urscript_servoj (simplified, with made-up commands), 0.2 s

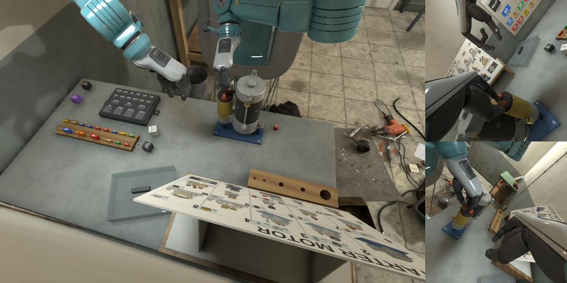R joints 110 44 -95 95 121 -63 -37, 494 -124 262, 0 0 -100, 11 99 0, 10, tips 15 29 124, 16 64 125, 6 44 74. L joints 108 -3 -99 123 61 -111 119, 372 -17 199, 16 20 -97, -99 -1 -16, 0, tips 15 -37 123, 16 -59 124, 7 -44 70. Torso joints 290. Base. Camera 847 83 668, -49 -16 -85, -26 97 -4
right: servoj([1.9273, 0.7628, -1.6507, 1.6591, 2.1078, -1.0936, -0.6501])
right: rq_move(229)
right: set_thumb([0.015, 0.029, 0.124])
right: set_index([0.016, 0.064, 0.125])
right: set_middle([0.006, 0.044, 0.074])
left: servoj([1.8925, -0.0461, -1.7323, 2.1437, 1.0600, -1.9434, 2.0814])
left: rq_move(255)
left: set_thumb([0.015, -0.037, 0.123])
left: set_index([0.016, -0.059, 0.124])
left: set_middle([0.007, -0.044, 0.070])
set_torso([0.290])
set_base([0.000, 0.000, 0.0000])

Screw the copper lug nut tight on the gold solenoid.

right: servoj([1.9271, 0.7623, -1.6507, 1.6581, 2.1081, -1.0939, -0.6506])
right: rq_move(228)
right: set_thumb([0.015, 0.030, 0.125])
right: set_index([0.015, 0.064, 0.125])
left: servoj([1.8939, -0.0394, -1.7324, 2.1469, 1.0553, -1.9326, 2.0668])
left: rq_move(253)
left: set_thumb([0.019, -0.066, 0.108])
left: set_index([0.022, -0.030, 0.109])
left: set_middle([0.007, -0.044, 0.067])
set_base([0.000, 0.000, -0.0001])
